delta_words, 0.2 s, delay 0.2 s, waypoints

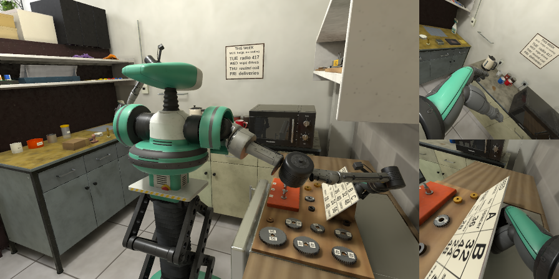R 549 524 835, -43 89 18, 37 -1 93, 28, tips 15 17 124, 15 76 125, 7 44 74, -10 40 66, -21 39 60. L -191 10 1410, 79 41 46, 52 -4 -85, 96, tips 15 12 123, 21 -106 124, 4 -106 125, -13 -107 122, -28 -104 102. Base. Camera 1409, -1 28 96, 100 3 0

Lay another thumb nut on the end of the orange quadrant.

R left 30 down 5 away 15 tipaway 6 tipleft 15t500500500i500499500m500500500r500500500l500500500 L right 0 tipaway 0 B500500500
